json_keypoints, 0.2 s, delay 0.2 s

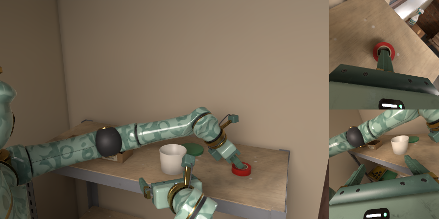R 429 83 82, 10 98 -20, 100 -10 0, 110. L 721 157 27, 64 -7 -76, -13 -99 -1, 0. Camera 144 -586 513, 37 87 -31, 92 -39 0
{"right": {"points": [417.9, -34.1, 105.4, 364.9, 89.2, 81.5, 493.9, 76.5, 81.5]}, "left": {"points": [644.2, 166.3, 118.2, 719.8, 147.5, 26.5, 722.4, 167.3, 26.7]}}

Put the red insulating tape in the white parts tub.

{"right": {"points": [417.8, -34.1, 105.4, 364.7, 89.3, 81.3, 494.1, 76.6, 81.7]}, "left": {"points": [626.0, 168.9, 126.3, 685.9, 151.5, 23.3, 688.5, 171.4, 23.4]}}
